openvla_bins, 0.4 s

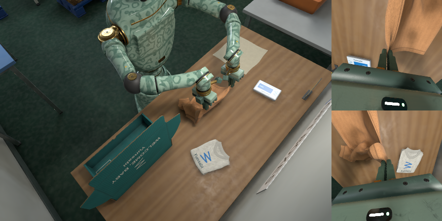R 198 -18 1070, 21 57 79, 69 49 -54, 3. L 364 -144 1195, 20 58 79, -68 -50 54, 4. Base. Camera 1128, -9 -48 -87

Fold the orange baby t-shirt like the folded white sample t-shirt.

131 130 129 126 128 128 0 130 130 130 126 129 128 14 128 128 128
